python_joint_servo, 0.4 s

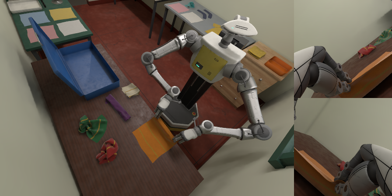R joints 64 32 -94 110 -12 -81 106, 641 32 874, 56 9 -83, 81 14 56, 0, tips 16 37 134, 26 51 135, 7 54 135, -11 47 60. L joints 32 65 -61 112 -23 -34 94, 661 238 873, 54 -17 -82, -78 25 -57, 0, tips 17 -43 135, 26 -54 136, 8 -53 137, -11 -46 61. Torso joints 679. Base. Camera 1065 205 1776, -44 -32 -84, -74 66 14
right.servo_j([1.123, 0.564, -1.640, 1.922, -0.213, -1.420, 1.857])
right.gripper.move(0.000)
right.move_thumb(0.016, 0.037, 0.134)
right.move_index(0.026, 0.051, 0.135)
right.move_middle(0.007, 0.054, 0.135)
right.move_ring(-0.011, 0.047, 0.060)
left.servo_j([0.566, 1.138, -1.069, 1.954, -0.394, -0.594, 1.649])
left.gripper.move(0.000)
left.move_thumb(0.017, -0.043, 0.135)
left.move_index(0.026, -0.054, 0.136)
left.move_middle(0.008, -0.053, 0.137)
left.move_ring(-0.011, -0.046, 0.061)
torso.move(0.679)
base.move(0.000, 0.000, 0.000)

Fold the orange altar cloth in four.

right.servo_j([1.217, 0.582, -1.552, 1.905, 0.120, -1.362, 1.762])
right.move_thumb(0.017, 0.049, 0.130)
right.move_index(0.024, 0.046, 0.133)
right.move_middle(0.006, 0.049, 0.132)
left.servo_j([0.876, 1.185, -1.284, 1.975, 0.064, -0.681, 1.479])
left.move_thumb(0.019, -0.060, 0.130)
left.move_index(0.024, -0.046, 0.133)
left.move_middle(0.006, -0.046, 0.133)
